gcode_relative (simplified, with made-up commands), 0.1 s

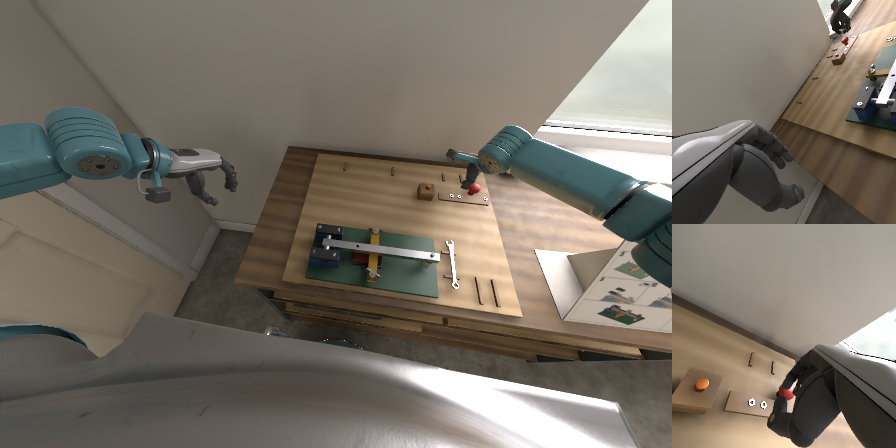R 642 -288 96, -1 0 -100, 91 -42 0, 5, tips 17 33 106, 18 62 108, 6 44 74. L 411 320 199, 0 0 -100, -94 34 0, 33, tips 15 -23 124, 23 -70 126, 7 -71 126. Base. Camera 130 11 587, 53 9 -85, 17 -99 0

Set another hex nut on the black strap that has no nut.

T1 G91 G1 X0.7 Y-0.9 Z-7.4 A0.0 B0.0 C0.0 S4.7
T2 G91 G1 X0.0 Y0.0 Z0.0 A0.0 B0.0 C0.0 S33.1
